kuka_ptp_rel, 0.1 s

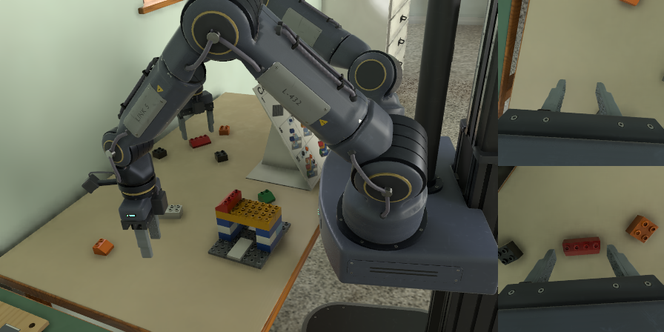R joints 15 55 -8 64 -15 56 39, 581 -386 44, 0 0 -100, -77 -64 0, 80. L joints -6 43 -6 95 -23 45 23, 503 198 80, 0 0 -100, 9 -100 0, 47. Torso joints 475. Base. Camera 141 846 639, 20 -85 -49, -98 -18 -7

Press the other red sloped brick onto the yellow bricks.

R: PTP_REL {A1 0.30, A2 0.69, A3 -0.04, A4 -0.03, A5 0.01, A6 -0.72, A7 -0.08}
